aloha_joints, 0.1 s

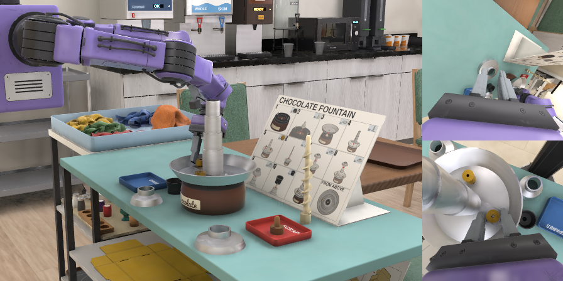R joints 81 24 76 69 -43 -124 53, 499 -193 116, -40 -29 -87, -58 81 0, 36. L joints 90 22 79 46 -31 -77 -133, 684 112 229, 9 -53 -84, 15 -83 54, 26. Torso joints 823. Base. Camera -311 -1543 537, 51 83 -23, 85 -53 0
[1.563, 0.381, 1.374, 0.802, -0.540, -1.346, -2.322, 0.27, 1.412, 0.425, 1.332, 1.200, -0.751, -2.169, 0.926, 0.39, 0.823, 0.000, 0.000, 0.000]

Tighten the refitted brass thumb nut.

[1.561, 0.380, 1.374, 0.801, -0.541, -1.343, -2.324, 0.27, 1.369, 0.459, 1.380, 1.439, -1.058, -2.229, 0.535, 0.39, 0.824, 0.000, 0.000, 0.000]
